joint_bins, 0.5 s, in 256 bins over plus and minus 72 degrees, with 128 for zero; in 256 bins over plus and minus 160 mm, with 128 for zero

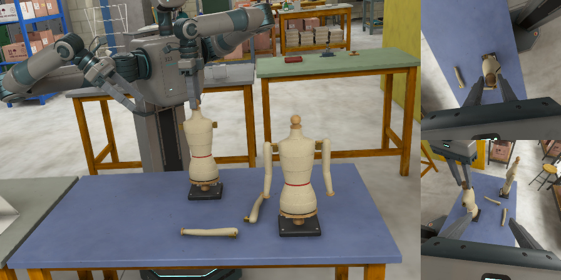R joints 83 96 -57 123 -61 72 -19, 452 -408 430, 43 51 -74, 77 -64 0, 108. L joints 110 -6 -88 90 -70 90 -47, 462 -181 367, 0 0 -100, -59 81 0, 41. Torso joints 678. Base. Camera 1615 -989 759, -75 56 -36, 62 77 -10

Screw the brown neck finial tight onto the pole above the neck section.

128 128 128 128 128 128 128 215 131 128 125 128 131 124 165 82 128 128 128 128
